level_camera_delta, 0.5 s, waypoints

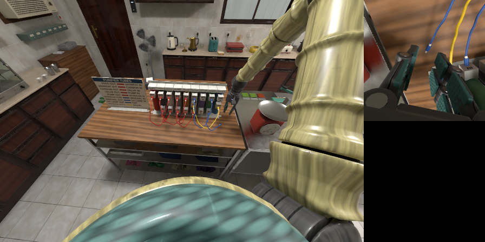R 346 615 664, 0 100 0, -82 0 57, 30. Base. Head -17 48. Camera 827, 0 74 67, 100 0 0

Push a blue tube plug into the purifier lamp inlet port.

R488613506500508500500 B500500499
